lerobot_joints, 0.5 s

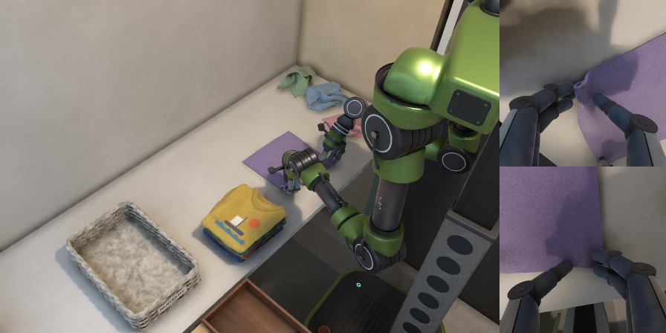R joints -5 -16 114 37 -83 105, 393 -131 850, 8 -2 -100, -20 -98 0, 24, tips 0 -21 145, 12 20 147, -12 20 147. L joints -22 -14 110 14 -48 161, 440 47 850, 14 -10 -98, 80 -58 18, 25, tips 0 22 146, 12 -20 147, -12 -20 147. Torso joints 687. Base. Camera -140 978 2050, 44 -54 -72, -77 -64 1
{"right_j1.pos": -4.9, "right_j2.pos": -15.5, "right_j3.pos": 114.2, "right_j4.pos": 37.0, "right_j5.pos": -82.5, "right_j6.pos": 105.3, "right_grip.pos": 19, "right_thumb_x.pos": 0.0, "right_thumb_y.pos": -21.2, "right_thumb_z.pos": 145.4, "right_index_x.pos": 11.5, "right_index_y.pos": 20.3, "right_index_z.pos": 146.9, "right_middle_x.pos": -11.5, "right_middle_y.pos": 20.3, "right_middle_z.pos": 146.7, "left_j1.pos": -22.2, "left_j2.pos": -13.5, "left_j3.pos": 110.0, "left_j4.pos": 14.0, "left_j5.pos": -48.0, "left_j6.pos": 161.5, "left_grip.pos": 19, "left_thumb_x.pos": 0.0, "left_thumb_y.pos": 21.5, "left_thumb_z.pos": 145.7, "left_index_x.pos": 11.5, "left_index_y.pos": -20.4, "left_index_z.pos": 146.9, "left_middle_x.pos": -11.5, "left_middle_y.pos": -19.9, "left_middle_z.pos": 146.7, "t1.pos": 686.8, "forward.pos": 0.0, "left.pos": 0.0, "turn_left.pos": 0.0}

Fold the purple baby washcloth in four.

{"right_j1.pos": -4.7, "right_j2.pos": -15.0, "right_j3.pos": 116.3, "right_j4.pos": 37.1, "right_j5.pos": -85.2, "right_j6.pos": 107.0, "right_grip.pos": 25, "right_thumb_x.pos": 0.0, "right_thumb_y.pos": -25.0, "right_thumb_z.pos": 145.5, "right_index_x.pos": 11.5, "right_index_y.pos": 23.7, "right_index_z.pos": 146.9, "right_middle_x.pos": -11.5, "right_middle_y.pos": 23.7, "right_middle_z.pos": 146.6, "left_j1.pos": -21.5, "left_j2.pos": -13.2, "left_j3.pos": 112.6, "left_j4.pos": 15.0, "left_j5.pos": -51.8, "left_j6.pos": 160.4, "left_grip.pos": 25, "left_thumb_x.pos": 0.0, "left_thumb_y.pos": 25.1, "left_thumb_z.pos": 145.8, "left_index_x.pos": 11.5, "left_index_y.pos": -24.0, "left_index_z.pos": 146.8, "left_middle_x.pos": -11.5, "left_middle_y.pos": -23.9, "left_middle_z.pos": 146.9, "t1.pos": 686.8, "forward.pos": 0.0, "left.pos": -0.1, "turn_left.pos": 0.0}
